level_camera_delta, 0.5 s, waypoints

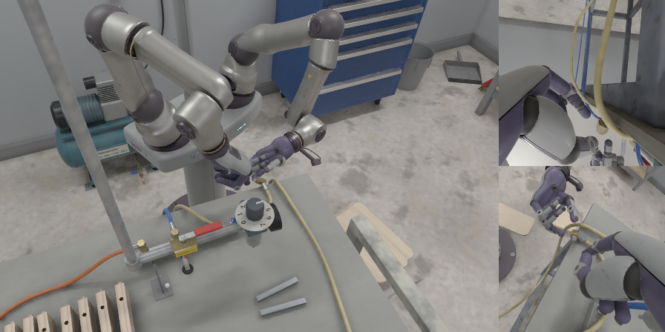R -56 749 610, -31 95 -8, 91 32 28, 0, tips 36 86 104, 29 124 133, 5 28 83, -11 24 77. L 42 822 721, -35 -45 -82, 79 -61 0, 9, tips 17 -29 137, 24 -73 138, 5 -36 98, -11 -31 88. Camera 1754, 1 74 67, 100 -2 0

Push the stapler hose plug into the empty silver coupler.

R500500500500500500500t500500501i500500500m500500500r500500500 L504505478500501500500t500500500i500500500m500500500r500500500
